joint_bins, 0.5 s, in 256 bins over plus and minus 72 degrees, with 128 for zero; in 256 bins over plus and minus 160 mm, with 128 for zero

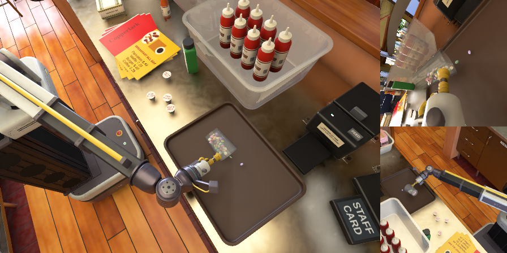R joints 65 87 144 164 73 -72 131, 559 -694 78, 95 12 -30, -10 -79 -60, 0. Torso joints 602. Camera 432 -861 735, 15 42 -90, 84 -53 -11

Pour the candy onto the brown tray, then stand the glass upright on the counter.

127 129 123 123 130 120 156 0 128
